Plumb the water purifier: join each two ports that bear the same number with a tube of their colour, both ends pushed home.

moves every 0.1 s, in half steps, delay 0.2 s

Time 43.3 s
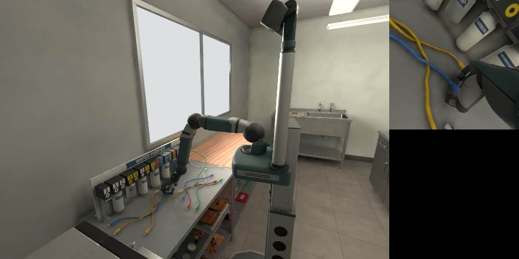C514 R444687541503600509403500526003t519534606i518560608m507544567e498551521

R497500510524470499500m500500502
R497500510524470499500i500499500m500500502
R497500510526472501500m500500502
R498500507527472502500i500499500
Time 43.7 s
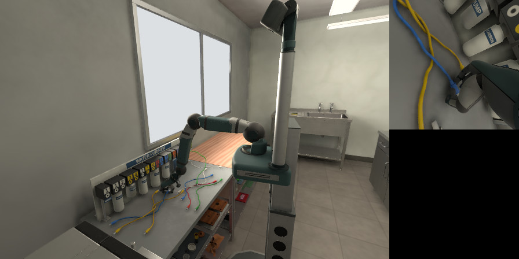C514 R444687543502597525400500507003t518534606i518561607m507544569e498552521

R498500504528472504500m500500502
R498500504528474504500
R498500504526476505500
R498500501518484504500
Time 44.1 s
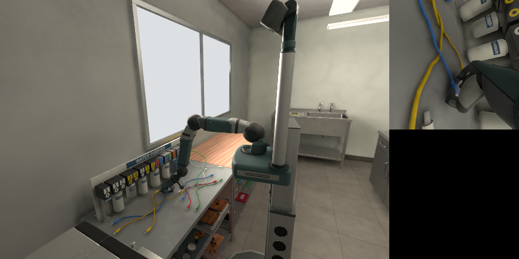C514 R443686545493589544401500485004t518533606i518561608m507544572e498554520

hold
hold
hold
Rt500503499i501497498
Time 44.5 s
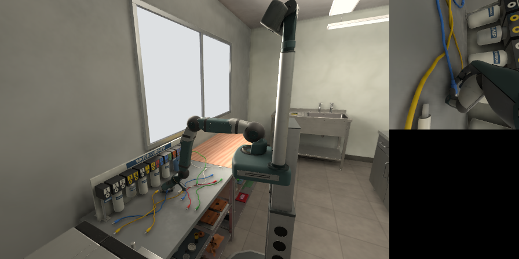C514 R442686546487584552403500476004t518533606i518561608m507544572e498555520

Rt500506497i501494496m500500498
Rt500510496i502490495m500500497
hold
Rt500510495m500500497
